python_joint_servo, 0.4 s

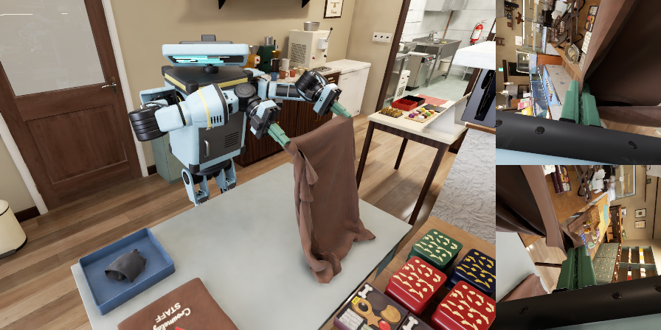R joints 112 36 -86 104 -139 79 165, 605 -158 1300, 91 -5 -40, 40 -2 92, 2. L joints 96 36 -66 106 34 -82 -29, 607 169 1297, 92 -1 -39, -39 1 -92, 3. Torso joints 515. Base. Camera 1071 -711 1649, -64 57 -51, 66 75 0
right.servo_j([1.957, 0.623, -1.501, 1.822, -2.432, 1.372, 2.873])
right.gripper.move(0.002)
left.servo_j([1.676, 0.632, -1.150, 1.845, 0.600, -1.423, -0.511])
left.gripper.move(0.003)
torso.move(0.515)
base.move(0.000, 0.000, 0.000)

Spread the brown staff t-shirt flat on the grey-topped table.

right.servo_j([1.944, 0.656, -1.513, 1.906, -2.397, 1.401, 2.909])
right.gripper.move(0.000)
left.servo_j([1.649, 0.656, -1.156, 1.926, 0.624, -1.487, -0.473])
left.gripper.move(0.000)
